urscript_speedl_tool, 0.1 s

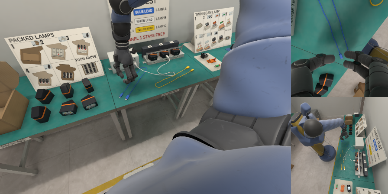R -119 426 485, -8 99 -10, 71 -2 -70, 22, tips 0 -23 158, 15 22 160, -15 22 160. Base. Camera 519, 0 77 64, 100 0 0

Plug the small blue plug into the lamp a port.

speedl(in_tool([-0.071, 0.001, 0.055, -0.11, 0.03, -1.21]), a=5)
rq_move(217)
set_thumb([0.000, 0.000, 0.000])
set_index([0.000, 0.000, 0.000])
set_middle([0.000, 0.000, 0.000])
set_base([0.000, 0.000, 0.00])
